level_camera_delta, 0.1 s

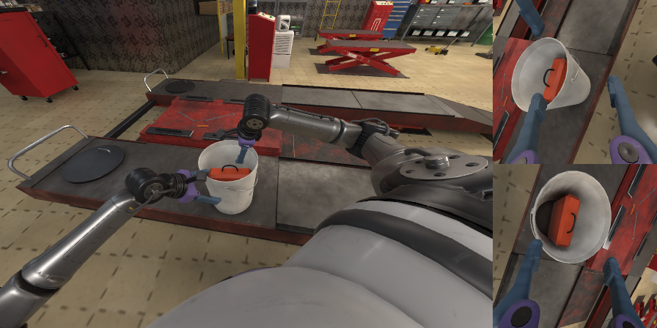R -23 397 469, -23 88 41, 0 -42 91, 100. L -123 456 331, 52 70 50, 45 27 -85, 100. Camera 860, 0 72 69, 100 0 0

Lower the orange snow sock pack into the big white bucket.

R500500500 L500500500500500500500
